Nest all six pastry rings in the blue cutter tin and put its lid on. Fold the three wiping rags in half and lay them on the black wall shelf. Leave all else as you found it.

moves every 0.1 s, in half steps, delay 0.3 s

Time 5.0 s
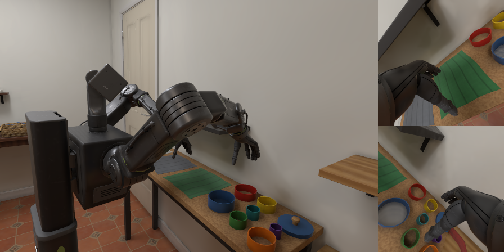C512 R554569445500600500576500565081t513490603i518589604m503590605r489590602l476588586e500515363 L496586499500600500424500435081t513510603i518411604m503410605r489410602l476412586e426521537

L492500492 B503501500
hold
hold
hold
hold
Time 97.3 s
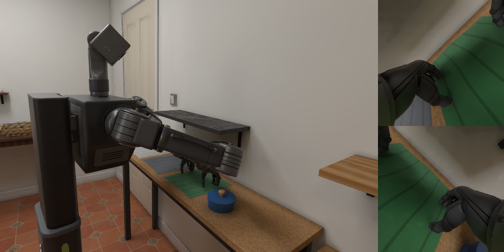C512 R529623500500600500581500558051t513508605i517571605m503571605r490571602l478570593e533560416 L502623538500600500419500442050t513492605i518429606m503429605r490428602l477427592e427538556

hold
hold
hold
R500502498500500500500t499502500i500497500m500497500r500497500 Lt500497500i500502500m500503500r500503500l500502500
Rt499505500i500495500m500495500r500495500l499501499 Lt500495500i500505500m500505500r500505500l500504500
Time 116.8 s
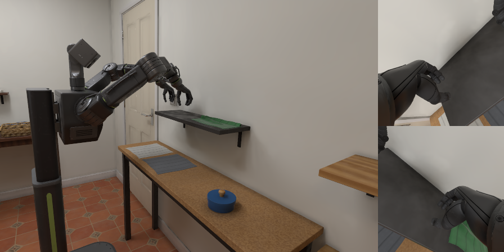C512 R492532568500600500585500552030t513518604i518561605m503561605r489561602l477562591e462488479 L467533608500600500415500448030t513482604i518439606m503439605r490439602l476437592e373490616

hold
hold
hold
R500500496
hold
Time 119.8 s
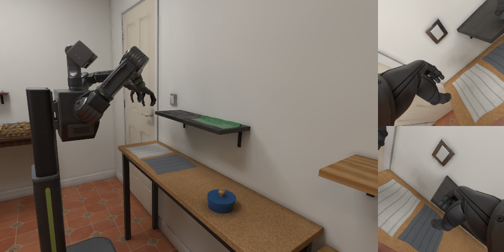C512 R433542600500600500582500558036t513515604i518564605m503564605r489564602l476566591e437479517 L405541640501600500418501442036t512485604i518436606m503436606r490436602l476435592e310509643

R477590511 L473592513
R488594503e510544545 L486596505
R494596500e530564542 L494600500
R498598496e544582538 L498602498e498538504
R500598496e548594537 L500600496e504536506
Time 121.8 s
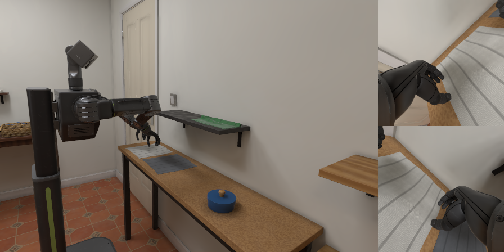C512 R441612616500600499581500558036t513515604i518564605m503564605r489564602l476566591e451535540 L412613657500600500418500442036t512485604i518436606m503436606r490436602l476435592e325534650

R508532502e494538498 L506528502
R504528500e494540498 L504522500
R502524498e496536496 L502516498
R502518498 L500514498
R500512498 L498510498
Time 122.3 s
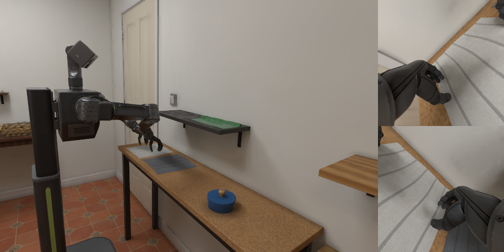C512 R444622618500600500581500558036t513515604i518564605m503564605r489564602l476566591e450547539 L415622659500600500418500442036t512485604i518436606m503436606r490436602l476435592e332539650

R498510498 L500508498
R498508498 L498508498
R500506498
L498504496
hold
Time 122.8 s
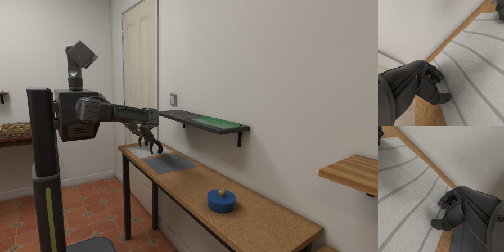C512 R444626619500600500581500558036t512515604i518564605m503564605r489564602l476566591e449551539 L415625659500600500418500442036t512485604i518436606m503436606r490436602l476435592e332540650

L500504498
Lt500501500
Ri500500501
Rt500505500i500496500m500496500r500495500l500494500 Lt500495500i500506500m500505500r500505500l500506500
hold
Ri500495500m500495500l500494500 Li500506500m500505500
Rt500505500i500495500m500495500r500496500l501494500 Lt500496500i500507500m500505500r500505500l501505500
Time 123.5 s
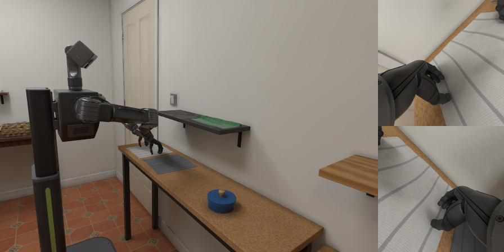C512 R444626619500600500582500558036t512515604i518563605m503563605r489564602l476566591e449551539 L415626659501600500419501442036t512485604i518436606m503436605r490436602l476435592e332541650

Ri500496500r500496500l501494500 Lt500496500i500507499m500505500l501505500
Rt500505500i500495500m500495500r500496500 Lt500496500i500508499m500505500r500505500l500505500
Rt500506500i500494500m500495500r500496500l500495500 Lt500496500i500508499m500505500r500505500l500505500
Rr500496500l500496500 Lt500495500m500505500r500505500l500505500
Rt500506500i500493500m500495500r500496500l500496500 Lt500495500i500505500m500505500r500505500l500505500
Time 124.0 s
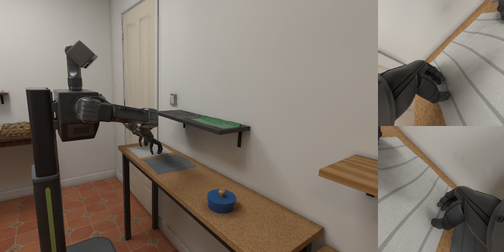C512 R444626619500600500582500558028t512517605i518559605m503557605r489556602l477556592e449551539 L415626659501600500419501442024t512479605i518443606m503443605r490444602l477444592e332541650

Rt500506499i500498499m500495500r500496500l500496500 Lt500494500i500506500m500506500r500505500l500505500
R498506496t500507499m500495500r500496500l500496500 Lt500493500i500506500m500506500r500505500l500505500
Rt500506500m500495500r500496500l500496500 Lt500493499i500506499m500506499r500505500l500505500
Rm500495500r500495500l500495500 Lt500492499i500503498m500506499r500505500l500505500
Rt500505500i499500500m500495500r500495500l500495500 Lt500497499i500502499m500506500r500505500l500505500
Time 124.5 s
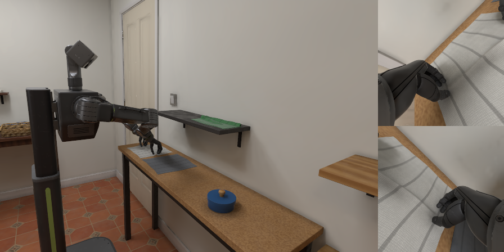C512 R445625619501600501582499558017t512523605i518556606m503550605r489551602l477550592e449551539 L415625659501600500419501442015t512476605i518448606m503450606r490451602l477451592e332540650

Rt500506500i500501500m500495500r500495500l500495500 Lr500505500l500505500
Rt500507500m500495500r500495500l500495500 Lm500505500r500505500
Rt500502499m500494499r500495500 Lt500494498i499504498m501502499r500502500l501500500
Rt501511497i500496500m500497499r500501500l500503500 Lt501481493i499511496m501504497l501499500
Rt502523491i500489497m501495497r500501500l500503500 Lt503471487i499516493m501506496
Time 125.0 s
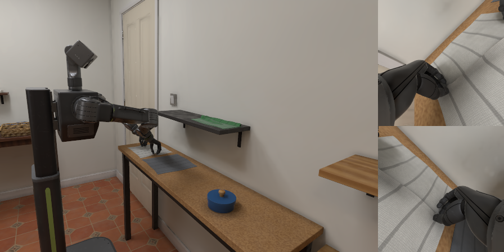C512 R444625618500600500581500558010t512527605i517556605m503544606r489544602l477544592e449551539 L415625659501600500419501442006t513472605i518450606m503457606r490458602l476458592e332541650

Rt504534484i499483495m501494496 Lt503471485i499515494m501507496
Rt504530483i499485494m501493495
Rt504525485m500493496 Lt503473485r500501500l500501500
Rt504523486 Lm499508496
Rt504522487 Li502515493
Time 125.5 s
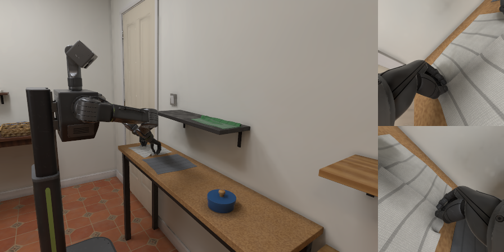C512 R444626618500600500581500558000t513538603i518550604m504539604r489542602l476544592e449551539 L415626659500600500419500442000t513466603i517454604m504459605r490460602l477458592e332541650

hold
Lt504473485m502508496r500501500l500501500
hold
Li502516493
R500498498 L500498498t503472485
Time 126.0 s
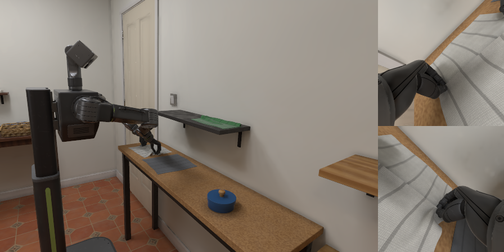C512 R444626618500600500581500558000t513541601i517551604m504537603r489542602l476544592e449551539 L415626659500600500418500442000t513466603i514454604m502461604r490461602l477459592e332541650

R500492498 L500492498
R502480498 L500482496t501473485i497517492
R500470498 L498472496t500473485m502506497
R500464496 L498464496
R498466496 L498466498i497519491
R500470496 L498470498i497520491
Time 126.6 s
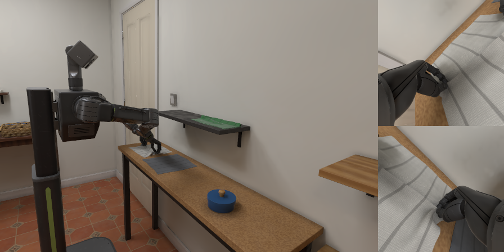C512 R445624619500600500581500558000t514542601i517551604m504537603r489542602l476544592e449550539 L415624659500600500418500442000t516462602i520453606m503463603r490462602l477460592e332540650

R500476498 L500474498
R500478498 L500478498
R498480498 L500480498
R498484498 L498484498e506488502
Le506490500
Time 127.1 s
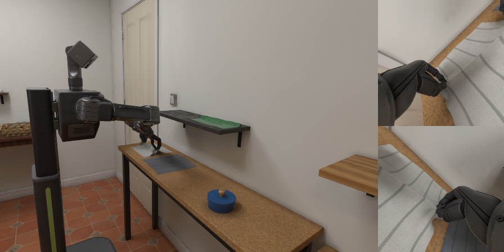C512 R445618618500600500581500558000t514542601i517551604m504537603r489542602l476544592e451547538 L415618659500600500418500442000t515460602i519452606m503463604r490462602l477460592e330537650

hold
hold
R500500496
hold
hold
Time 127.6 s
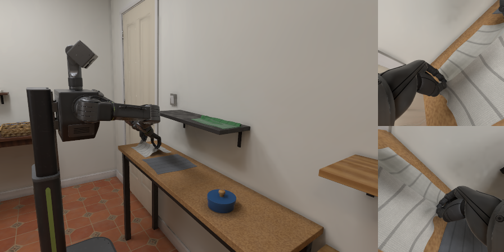C512 R444616619500600500581500558000t514542601i517552604m504537603r489542602l476544592e451545538 L415616659500600500418500442000t515460602i519452606m503463604r490462602l477460592e329535651

hold
R500498494 L500498496
hold
hold
L500498496
hold
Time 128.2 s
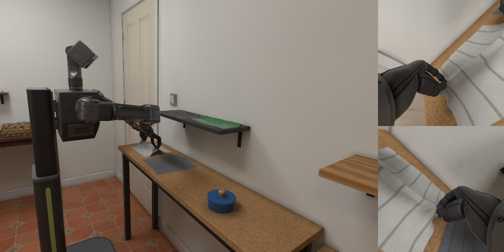C512 R444616618500600500581500558000t514542601i517552604m504537603r489542602l476544592e451545538 L415616659500600500418500442000t515460602i519452606m503463604r490462602l477460592e329535651

hold
R498490496 L496490496
R494480492 L492480492
R489466489e504476500 L489464489
R485454485 L485454485
R479444481 L481444481
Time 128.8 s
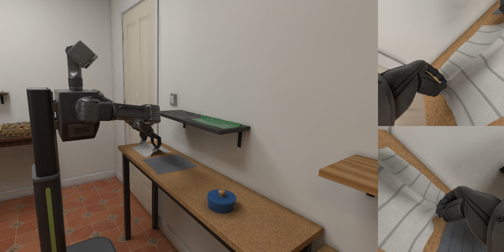C512 R444615618500600500581500558000t514542601i517552604m504537603r489542602l476544592e452545537 L414614659500600500419500442000t515460602i519452606m503463604r490462602l477460592e328535650

R475438477e508450494 L475438477i497521491m502507496
R473438471 L473438471
R472440464e498412498 L472438464
R468444458e492400498 L470442458
R468446456e490404495 L468446456t502476486
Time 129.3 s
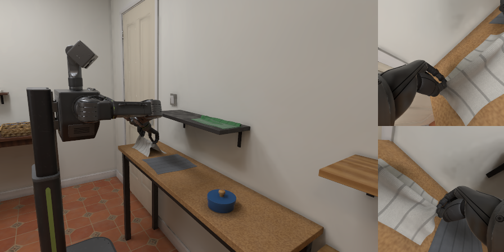C512 R440605615501600500581499558000t514542601i517552604m504537603r489542602l476544592e454538536 L411605655500600500419501442000t515460602i519452606m503463604r490462602l477460592e323532650

R468446454e493424490 L466448454
R470448452e491426486 L470448454
R474448453e493430480 L476448453
R483448451e491430476 L486448453
R496450452e494432468 L498448452m502508496
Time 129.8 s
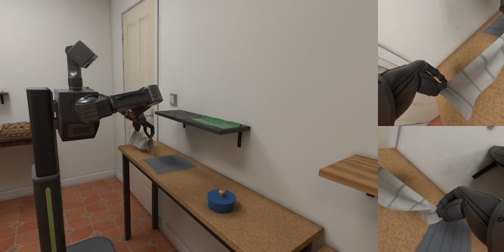C512 R434593607501600501581499558000t514542601i517552604m504537603r489542602l476544592e453520534 L404593647501600500419501442000t515460602i520452606m503463604r490462602l477460592e313530648

R511450450e502440458 L511450450
R523452451e511452448 L523450451
R529452449e515460441 L531452450
R533452450e505450438 L535452450
R535452450e501448436 L535452450
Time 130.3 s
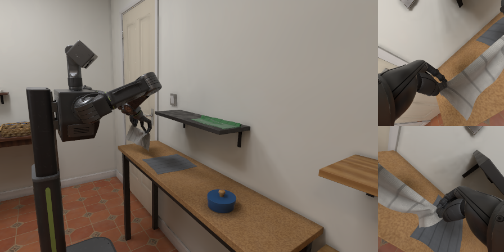C512 R432582597501600501581499558000t514542601i517552604m504537603r489542602l476544592e452505528 L403582637500600500419501442000t516460602i520452606m503464605r490462602l477460592e311527647

R535450452e503454434 L533452450
R533452452t503520488e510468430 L533452450
R533452450e510476428 L535452448e560450493
R535452450 L535452450e557436485
R535452450 L535452450e553422477
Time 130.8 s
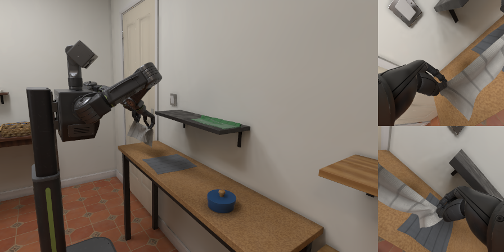C512 R440571586500600500581499558000t514542601i517552604m504537603r489542602l476544592e454494512 L411571626500600500419500442000t516460602i520452606m503464605r490462602l477460592e325518648

R533452450r500499500 L533452450e551426473
R533452450 L533452450e552432469
R533452450 L533452450e550434465
R533454452 L535452452e548440464
R535454452 L535452452e546446464
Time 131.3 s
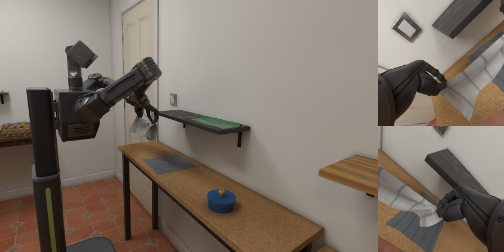C512 R447561575500600500581500558000t514543601i517552604m504537603r489542602l476544592e455490495 L418561616500600500419500442000t516460602i520452606m503464605r490462602l477460592e336503644

R533452452 L533452450e542442456
R533452452 L533452450e538444454
R533452450 L533452452e536452456
R533452450 L533452452e536462460
R530456454 L528456455e532462458
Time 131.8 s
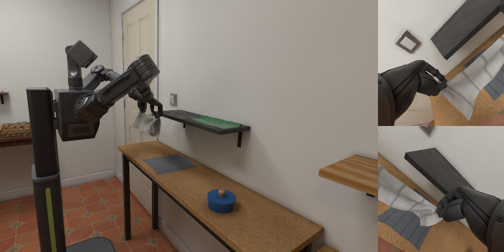C512 R455551565500600500581500558000t514543601i517552604m504537603r489542602l476544592e455490479 L426551605500600500419500442000t516460602i520452606m503464605r490462602l477460592e345490635

R528460459 L526460459e526460453
R524464465 L522464465e522466459
R520468469 L520468469e520476467
R515472475 L515474473
R513478479 L513478479
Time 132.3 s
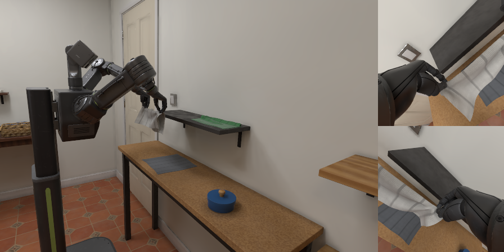C512 R461543556500600500581500558000t514543601i517552604m504537603r489542602l476544592e454492468 L432542597500600500419500442000t516460602i520452606m503464605r490462602l477460592e351483627

R509482482 L509482482
R507484486 L507486486
R507486488 L505488488
R505488490 L505488490
R502492492
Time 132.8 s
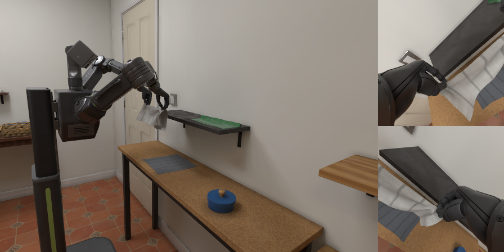C512 R465537551500600500581500558000t514543601i517552604m504537603r489542602l476544592e452494461 L436537591500600500419500442000t516460602i520452606m503464605r490462602l477460592e355479621

hold
L498498500
hold
hold
hold
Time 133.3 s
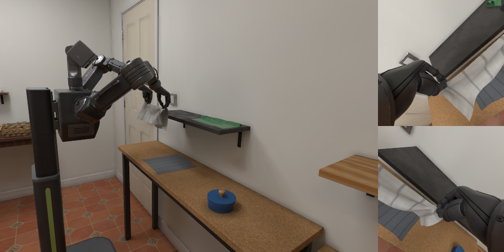C512 R466536549500600500581500558000t514543601i517552604m504537603r489542602l476544592e452495459 L437536590500600500419500442000t516460602i520452606m503464605r490462602l477460592e356479620

hold
R496498502 L496500502
R494498504
hold
R496498502
L496498500
L496498500
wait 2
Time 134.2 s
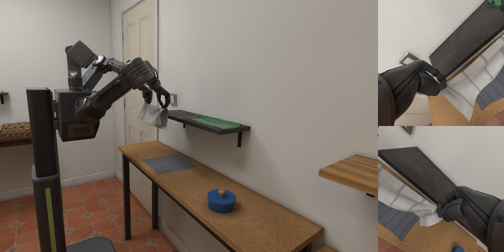C512 R465536550500600500581500558000t514543601i517552604m504537603r489542602l476544592e452495460 L437536590500600500419500442000t516460602i520452606m503464605r490462602l477460592e356479620

hold
R502502504 L502502504
R510506509 L510506509
R519510515 L519512517
R529514522 L527516523
R533516526 L531518526
R533518526 L533518528
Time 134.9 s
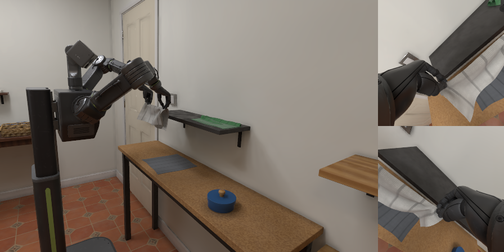C512 R467537551500600500581500558000t514543601i517552604m504537603r489542602l476544592e453495461 L438537592500600500418500442000t516460602i520452606m503464605r490462602l477460592e357480621

R533518526 L533516528
R535516526e511500527 L533516526e524514501
R535516526 L533514526e524512499
R535514526 L535514528
R535512526 L535512528
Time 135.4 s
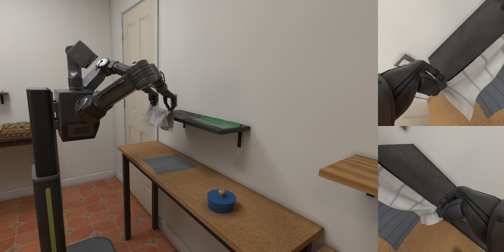C512 R475541556500600500581500558000t514543601i517552604m504537603r489542602l476544592e456496466 L446541597500600500419500442000t516460602i520452606m503464605r490462602l477460592e361483622

R535510528 L535512528
R535510528 L535510528
R535508528 L535510528
R535508528 L535508528
R537506528 L535508528
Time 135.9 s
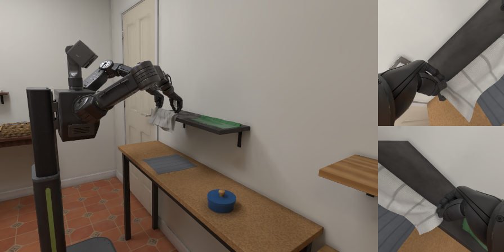C512 R483544562500600500581500558000t514543601i517552604m504537603r489541602l476544592e458496472 L454544603500600500419500442000t516460602i520452606m503464605r490462602l477460592e367487622

R537506528e506504534 L535504528
R537504528e506502536 L537504528e526518493
R535502528 L536502530e528516491
R535500526 L536502530
R537500528 L535502528
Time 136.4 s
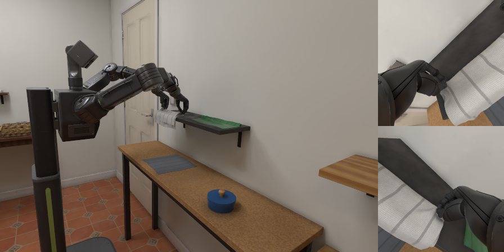C512 R492545568500600500581500558000t514543601i517552604m504537603r489541602l476544592e460498479 L462545609500600500419500442000t516460602i520452606m503464605r490462602l477460592e372491622

R537502528 L537502528
R537502528 L537502528
R535502528 L535502528
R533500524 L531500526
R527500521 L525500521
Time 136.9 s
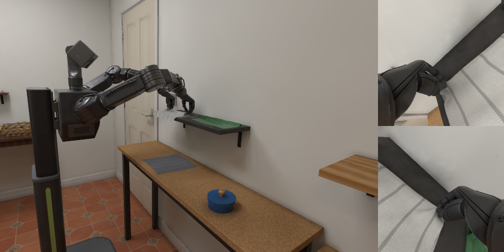C512 R499546574500600500581500558000t514543601i517552604m504537603r489541602l476544592e461499485 L470546615500600500418500442000t516460602i520452606m503464605r490462602l477460592e376494621

R521500517 L521500517
R515500515 L517500515
R513498513 L513500511
R512500509 L509500511
R508498506 L506500506
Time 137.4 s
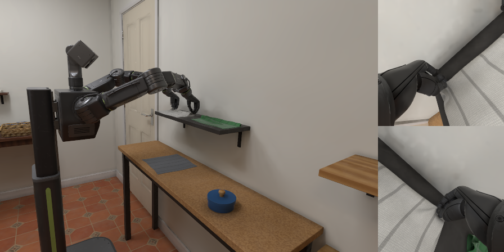C512 R506546579500600500581500558000t514543601i517552604m504537603r489541602l476544592e462501492 L477546620500600500419500442000t516460602i520452606m503464605r490462602l477460592e382499620

hold
hold
hold
Rt503519488 Lm502506496
Rt501510494i500490497m499500499r500504500l500503500 Lt500485492i497514494m501500498r499495500l499496501
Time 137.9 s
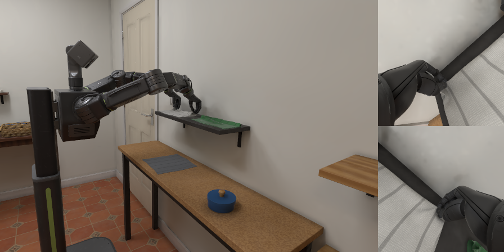C512 R509546580500600500581500558000t514543601i517552604m504537603r489541602l476544592e463502495 L479546621500600500419500442000t516460602i520452606m503464605r490462602l477460592e384501619

Rt499493501i500498499m500510501r500509500l500507500 Lt498504500i498501498m500488501r499489500l498489501
Rt499480504i500504501m499521504r500513501l500514500 Lt497517502i499492499m499480502r500483500l499484500
Rt499478504i500505501m500517502r500509500 Lt497520503i498491499m500484501r500488500l499484500
Rt499481503i500506501m500512501r500508500 Lt497520502i499491499m501487499r501492500l501490499
Rt500492500m500504499l501504500 Lt499508501i499496500m501494500r500495500
Rt500498500i500501500 Lt500502500m500497500
Rr500502500 Li500501500r500498500
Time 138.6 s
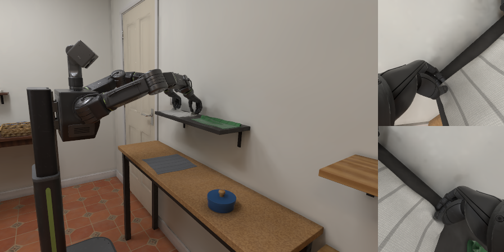C512 R509547580500600500581500558017t513525604i517556605m504555606r489553602l476557592e463502495 L479547621500600500419500442016t513475604i518444605m503447606r489446602l475443593e384501619

Rr500501500
Lt500499500
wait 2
R496492500 L496492500
R496484500 L496484500
R494472498e494488508 L496472498
R490466495 L492466496
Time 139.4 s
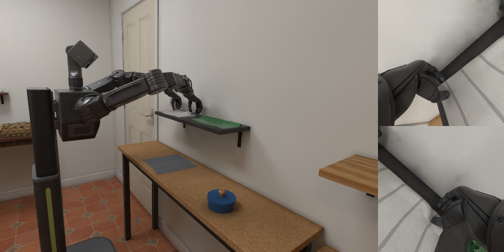C512 R509546580500600500581500558023t513521605i517557605m504557605r489558602l477559592e463502495 L479546621500600500419500442023t513479605i517443605m503443605r489443602l476441592e384501619

R482466491 L487468489e494482492
R473474487 L477474481
R465484482 L469484472
R457492480 L464492468
R455498478 L462498468
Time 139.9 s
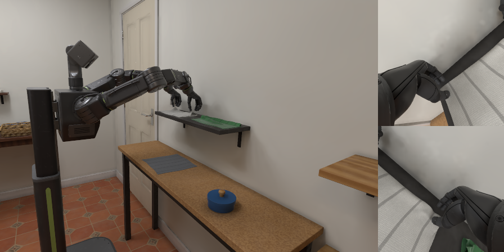C512 R507541580500600500581500558023t513521605i517557605m504557605r489558602l477559592e461500495 L478541620500600500419500442023t513479605i517443605m503443605r489443602l476441592e383499618

R455504478 L464504468
R463510482 L471512472
R473518487 L477518481
R484524493 L485522489
R490526495e502504500 L490524495
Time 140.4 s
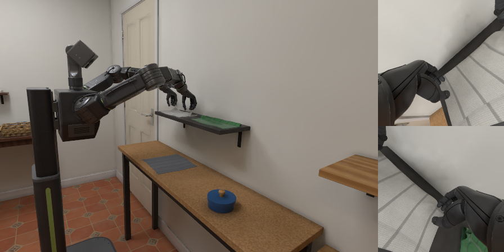C512 R498540575501600500582499558023t513521605i517557605m504557605r489558602l477559592e460497487 L471541613501600501419501442023t513479605i517443605m503443605r489443602l476441592e377493619

R494522498 L494522498
R494518498 L496518498
R496512500 L496514498
R496510500 L496510498e504502496
R496508500 L496510500
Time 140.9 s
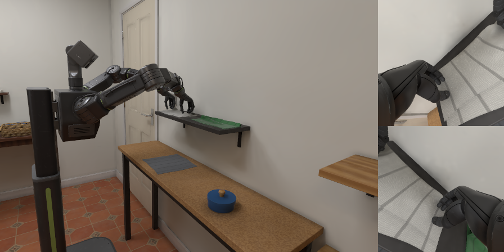C512 R496545574500600500581500558023t513521605i517557605m504557605r489558602l477559592e461498485 L469545612500600500419500442023t513479605i517443605m503443605r489443602l476441592e377494620

R496508500 L496508500
hold
R496502500
hold
hold
